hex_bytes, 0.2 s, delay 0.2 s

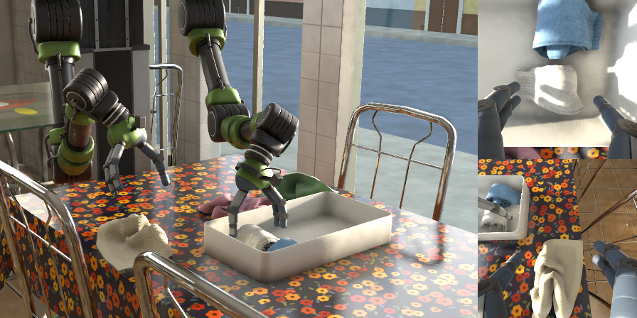R -205 450 1450, 32 83 -46, -75 -8 -66, 109, tips 0 -64 145, 12 63 147, -12 62 146. L 50 555 1471, 8 99 -11, -83 0 -56, 112, tips 0 65 145, 12 -64 147, -12 -64 147. Base. Camera 1391, 0 26 97, 100 -2 0

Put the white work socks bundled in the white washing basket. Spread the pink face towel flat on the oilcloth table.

8008008008008008002128008008008008008008008008008047E575D7FC88B8191D2800800800800800800800800800800800800
